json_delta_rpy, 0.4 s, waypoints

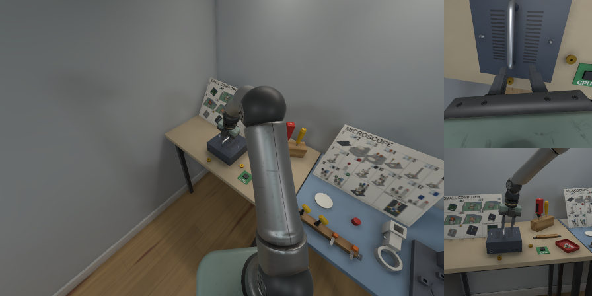R 656 68 138, 19 9 -98, -62 -76 -19, 37. Head -5 46. Camera 12 143 740, 69 -6 -72, -8 -100 0

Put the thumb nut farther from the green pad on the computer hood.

{"arm": {"position": {"x": -33.6, "y": 62.5, "z": -16.3}, "rotation": {"roll": -3.1, "pitch": 6.4, "yaw": 32.8}}, "head": {"pan": -0.1, "tilt": 0.0}}
